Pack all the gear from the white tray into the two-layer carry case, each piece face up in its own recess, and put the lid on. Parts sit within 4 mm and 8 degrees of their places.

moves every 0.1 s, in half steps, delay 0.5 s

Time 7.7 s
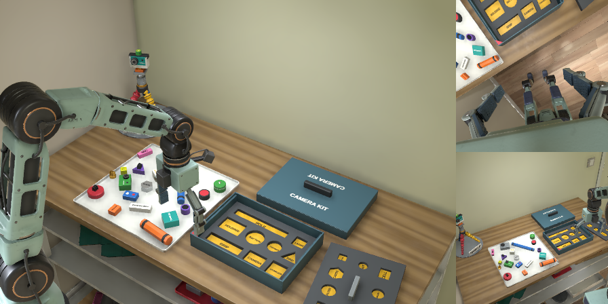C537 R468759529501600500564500423138e409648478

hold
B504501500
B514505500
B528511500
B540516500
B549519500
B553520500
B554520500
B550519500
B543516500
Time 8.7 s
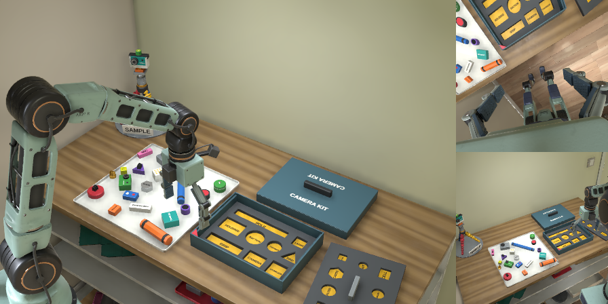C537 R473758539501600501564500423138e415648488

B533512500
B521508500
hold
hold
hold
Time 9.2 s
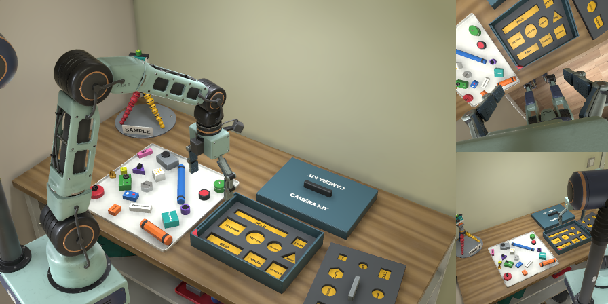C537 R488759566501600500564500423138e430648514

hold
hold
hold
R496500502
R479508513500504500500
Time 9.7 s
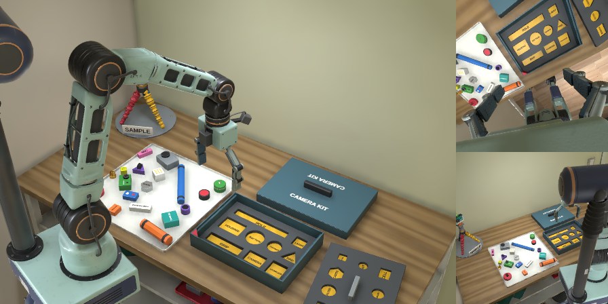C537 R491758570501600500564500423138e432648519

R457516524500508500460
R437524537500514500460
R421530546500520500460
R413532550500524500460
R413532550500526500460
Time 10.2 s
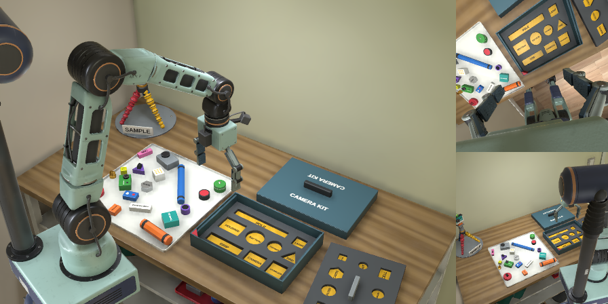C537 R489759571500600500563500423138e432648519

R414532548500526500465
R413534550502526501500
R415532551502526501500
R413532550499526502500
R413532550500526500500
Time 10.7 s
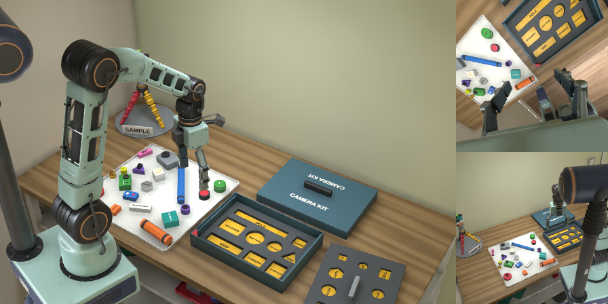C537 R468767583501600500547499412092e428648523

R415534551502526501500
R415532551502526501500
R416532549502526501500
R414532548502526501500
R414532548502526501500
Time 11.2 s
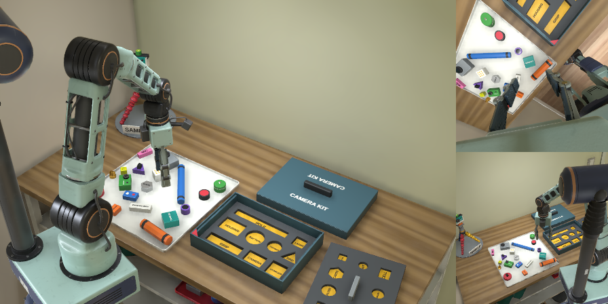C537 R444776597501600499525499403072e427651532

R413534550502526501500
R415534551502526501500
R415532551500526500500
R414532548501526498500
R415534547503526499500
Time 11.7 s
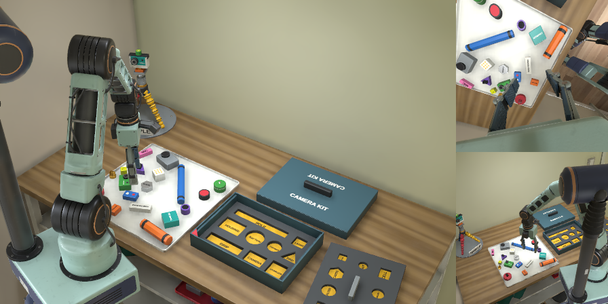C537 R420785611500600500500500400072e423656547

R421538546502524501500
R432542541502518501500
R445546531502510501500
R469542518e487530527
R491534506e498520518
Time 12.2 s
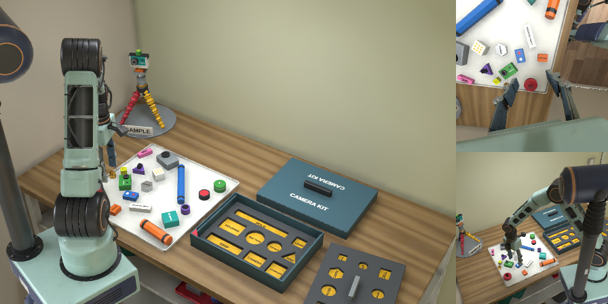C537 R396795624501600499475499403072e411666562

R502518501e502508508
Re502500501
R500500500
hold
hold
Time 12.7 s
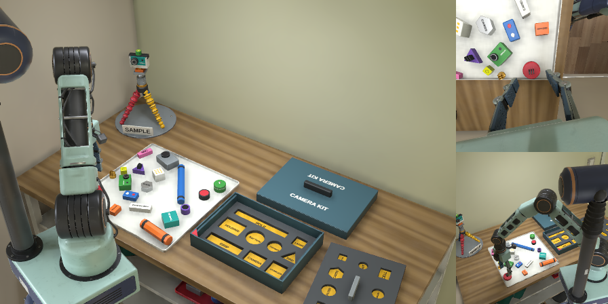C537 R384806631500600499466499406072e404676572

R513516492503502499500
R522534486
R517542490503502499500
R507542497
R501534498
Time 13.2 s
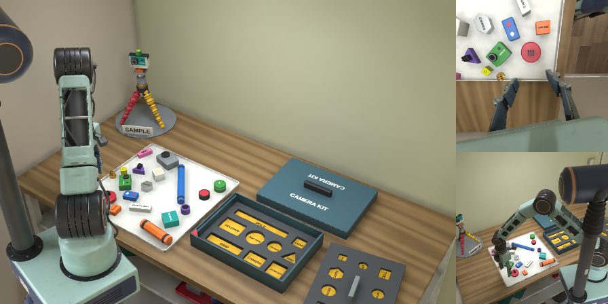C537 R384807631500600500466500406072e404676572

R500524500
R498512499
R498504499
hold
R500498500500500500474
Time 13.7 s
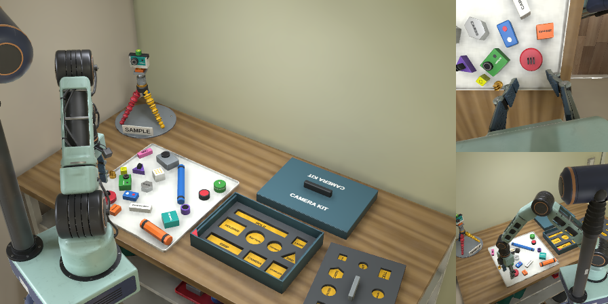C537 R388817629500600502465502406072e404679575

hold
R500500500
hold
hold
hold
hold
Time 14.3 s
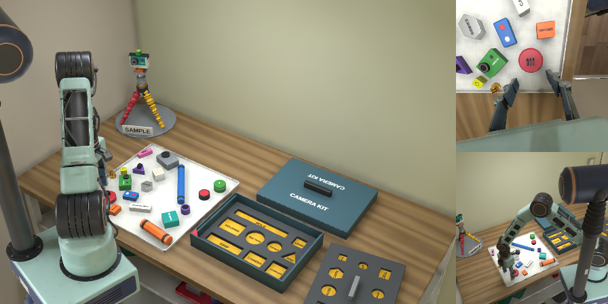C537 R387818629500600502465502406070e404680576

hold
R500500500500500500522
hold
hold
hold
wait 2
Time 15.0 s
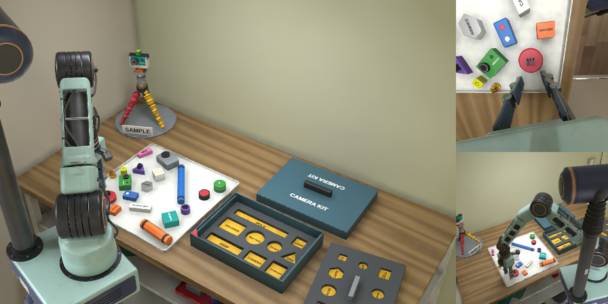C537 R387818629500600502465502406046e404680576

R500488500
R500466500
R500456500
R500462500
R500476500
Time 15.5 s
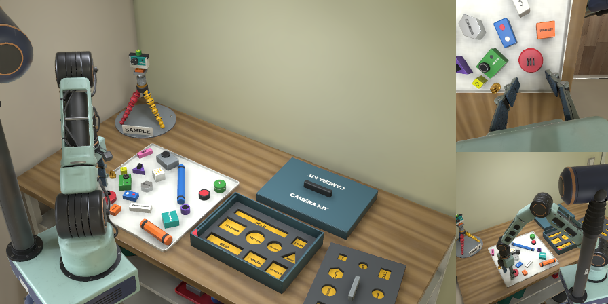C537 R387818629500600502465502406068e404680576

hold
R500498500
hold
hold
hold
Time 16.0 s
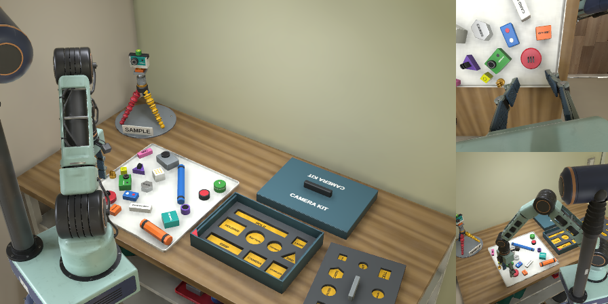C537 R388809629500600502465502406068e405675572

R514496490
R529492481
R539490478e531482487
R539492478e531484487
R527502485e516494494
R510510492e505504503
R502510497e501506506
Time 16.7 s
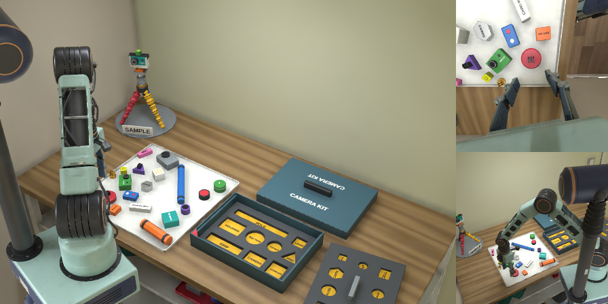C537 R390808628500600502465502406068e406673570

Re498502503
hold
hold
hold
R502516501497500501500
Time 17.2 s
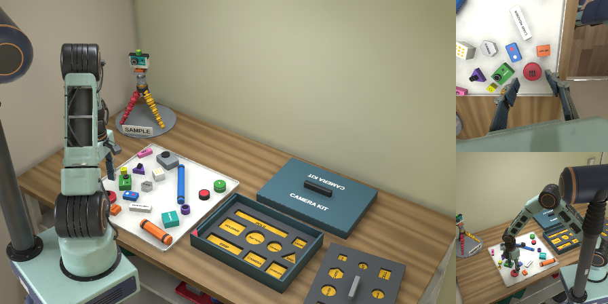C537 R396809624500600502465502406068e411672569

R502534501
R502538501
R501532498
R501524498
R500518500
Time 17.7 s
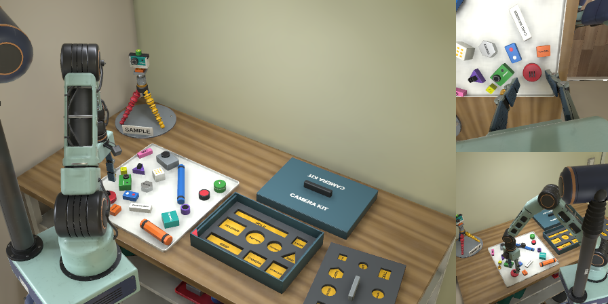C537 R397810624500600501465501406068e410672570

hold
hold
hold
R500500500500500500477
hold
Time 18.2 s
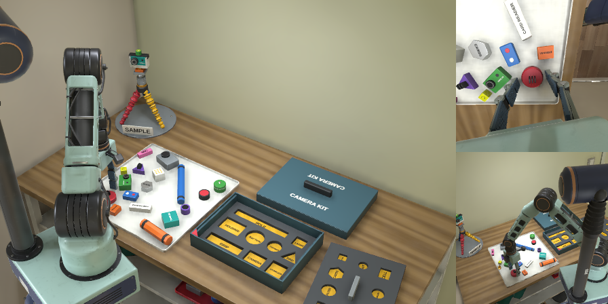C537 R397818624500600500465500406068e410677574

hold
hold
hold
hold
hold
hold
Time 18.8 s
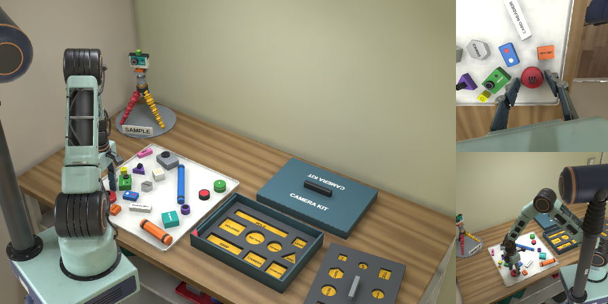C537 R397818624500600500465500406056e410677574

R500474500
R503448499
R517428492
R536422486
R562436476
R583462467
R595482463
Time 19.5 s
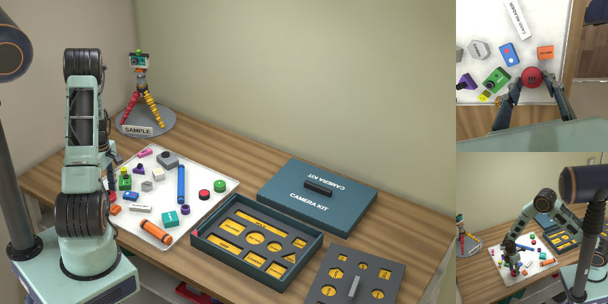C537 R397815624500600501465501406054e410674571

R598490462
R598496462
R598500462
R598500462
R599500461500500500500
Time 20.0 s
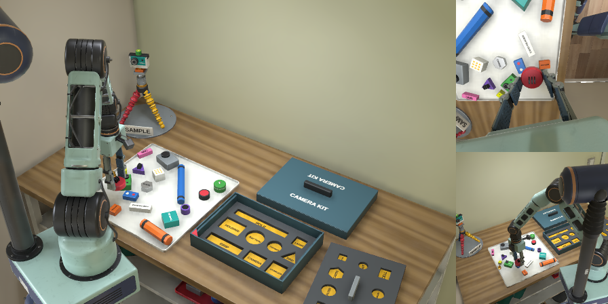C537 R413799618500600501465501406054e420663559

R598500462
R596500461e550502476
R596500461
R598500462
R598500462
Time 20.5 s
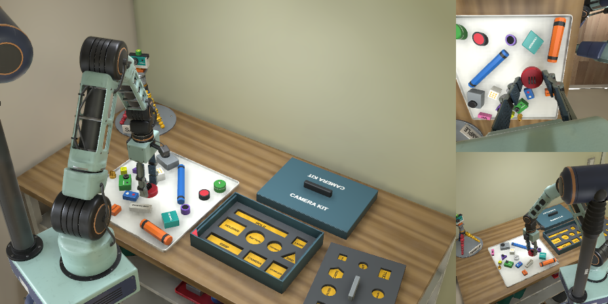C537 R440798607500600501465501406054e432660552

R599500461498500499500
R598498462
R595500463
R598500462
R598500462
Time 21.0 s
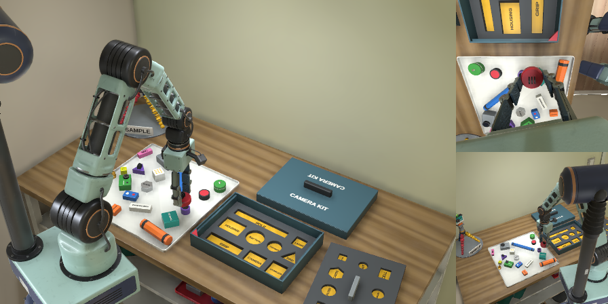C537 R467798597500600501465501406054e445661546

R598502462500500500500
R595508463
R582520468
R566530474
R536534486
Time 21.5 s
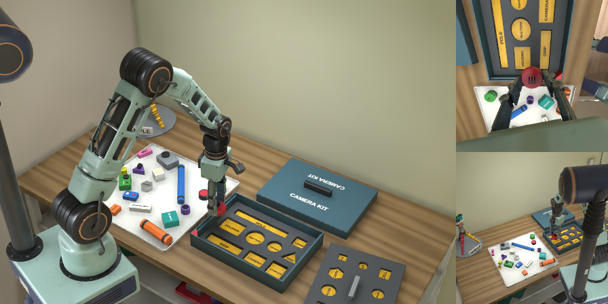C537 R494798586500600500465500406054e457665541

R512532496
R500520500
hold
hold
hold
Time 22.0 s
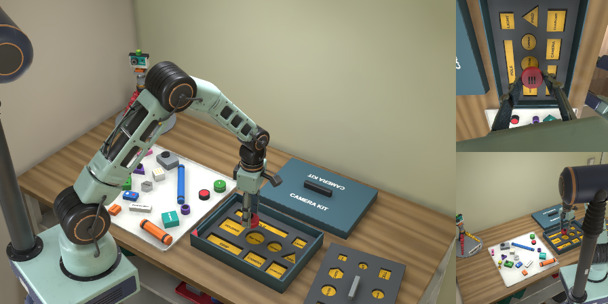C537 R516803578499600500465500406054e469673539

hold
R503514502501498498500
R506530502
R506536499
R503532499
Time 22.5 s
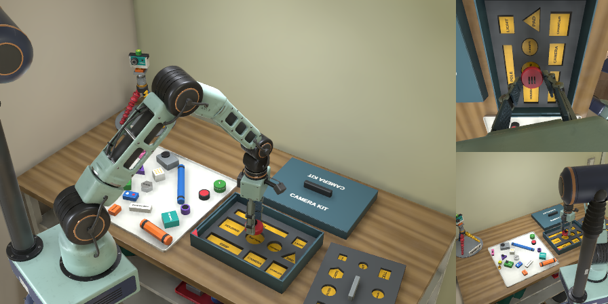C537 R517807578500600500465500406054e470674539

R500526500
R500520500
R500514500
R500510500
hold
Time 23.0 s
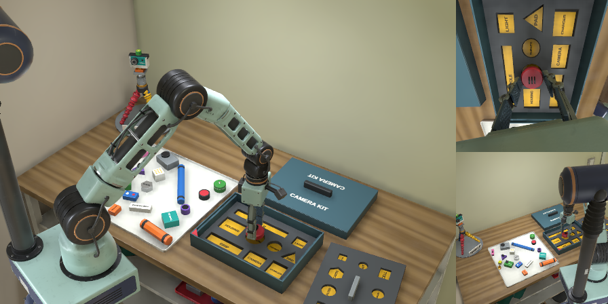C537 R518814578500600501466501406054e473678541

hold
hold
R500500500498498499511
hold
R500500500500500500500
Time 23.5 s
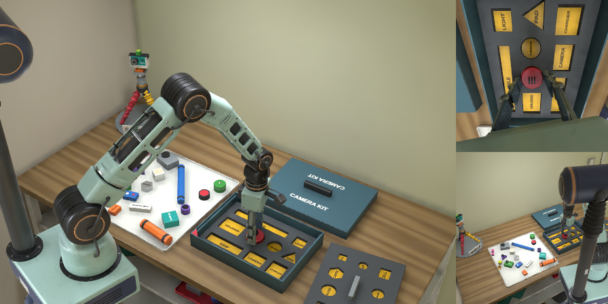C537 R518817578500600501466501406054e475680543

hold
hold
hold
hold
hold
R500476500
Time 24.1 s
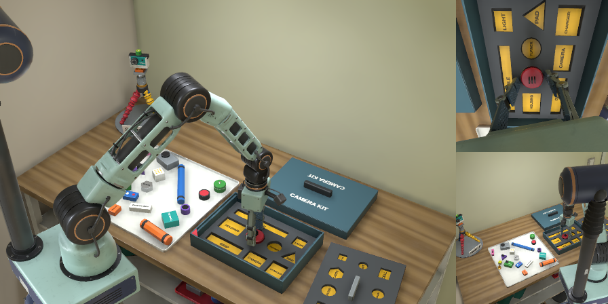C537 R518817578501600500466501406065e474680543

R496452502e483470482
R476438508500494500500
R452438514500486500500
R428454521500478500500
R413476526499472502500
R406490528499472502500
R403496529499472502500
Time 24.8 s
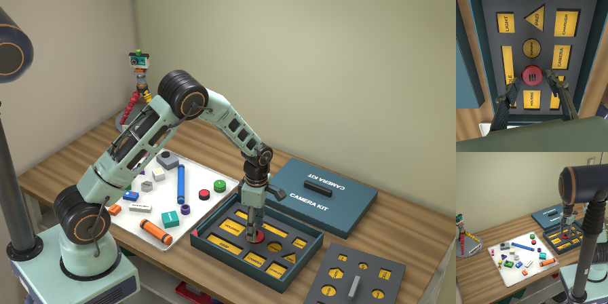C537 R517810578501600501467501406065e470674540

R402498528499472502500
R401498529501472503500
R405498530502472501500
R404500527499472502500
R404502527499472502500
